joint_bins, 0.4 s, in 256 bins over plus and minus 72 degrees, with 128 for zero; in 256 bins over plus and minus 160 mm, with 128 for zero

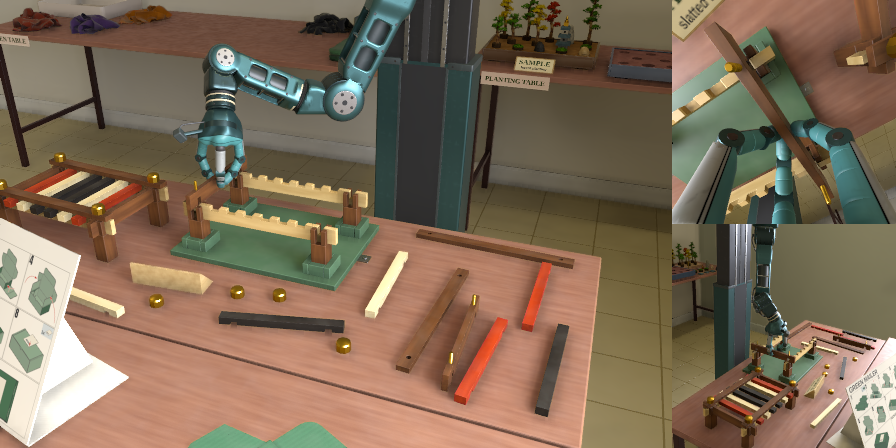R joints 57 19 98 39 -105 106, 353 -319 871, 0 -9 -100, -87 -49 5, 8, tips 0 -10 150, 15 9 152, -8 5 149. Torso joints 696. Base. Camera 1479 405 1466, -82 -33 -47, -38 93 0

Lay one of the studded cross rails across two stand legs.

128 127 125 127 131 126 0 128 128 128 128 128 128 128 128 128 128 128 128 128
